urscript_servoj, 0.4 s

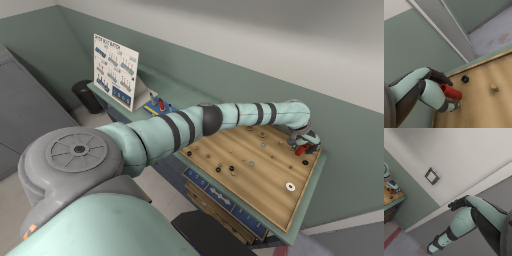R joints 104 99 -51 106 140 -117 75, 406 -353 507, 0 0 -100, 100 0 0, 81, tips 13 -10 103, 18 89 104, 3 90 105. L joints 69 14 -58 49 90 -56 -7, 592 -45 37, -1 0 -100, -50 87 0, 33, tips 12 -17 104, 20 -62 106, 5 -62 106. Torso joints 279. Base. Head 40 47. Camera 100 50 582, 45 44 -77, 64 -76 -6
servoj([1.8091, 1.7306, -0.8905, 1.8438, 2.4403, -2.0451, 1.3067]) # right
rq_move(0) # right
set_thumb([0.013, -0.010, 0.103]) # right
set_index([0.018, 0.089, 0.104]) # right
set_middle([0.003, 0.090, 0.105]) # right
servoj([1.2098, 0.2425, -1.0110, 0.8479, 1.5638, -0.9822, -0.1222]) # left
rq_move(150) # left
set_thumb([0.012, -0.017, 0.104]) # left
set_index([0.020, -0.062, 0.106]) # left
set_middle([0.005, -0.062, 0.106]) # left
set_torso([0.279])
set_base([0.000, 0.000, 0.0000])
set_head([0.7015, 0.8192])

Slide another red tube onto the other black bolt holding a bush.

servoj([1.1985, 0.2249, -1.0095, 0.8152, 1.5572, -0.9605, -0.1551]) # left
rq_move(149) # left
set_thumb([0.012, -0.016, 0.104]) # left
set_index([0.020, -0.063, 0.106]) # left
set_middle([0.005, -0.062, 0.105]) # left
